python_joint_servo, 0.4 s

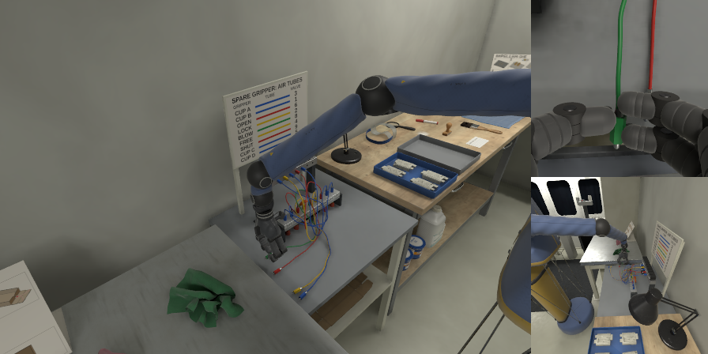R joints 84 -5 -122 61 -61 15 -14, 798 142 55, -11 1 -99, -99 11 11, 2, tips 0 -15 158, 15 8 161, -15 13 160. Torso joints 942. Base. Camera 176 684 941, 63 -55 -54, -69 -72 -7
arm.servo_j([1.461, -0.082, -2.127, 1.067, -1.073, 0.260, -0.244])
arm.gripper.move(0.002)
arm.move_thumb(0.000, -0.015, 0.158)
arm.move_index(0.015, 0.008, 0.161)
arm.move_middle(-0.015, 0.013, 0.160)
torso.move(0.942)
base.move(0.000, 0.000, 0.000)

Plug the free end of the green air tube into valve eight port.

arm.servo_j([1.466, -0.080, -2.124, 1.067, -1.080, 0.268, -0.247])
arm.gripper.move(0.000)
arm.move_thumb(0.000, -0.009, 0.156)
arm.move_index(0.015, 0.002, 0.158)
arm.move_middle(-0.015, 0.007, 0.158)
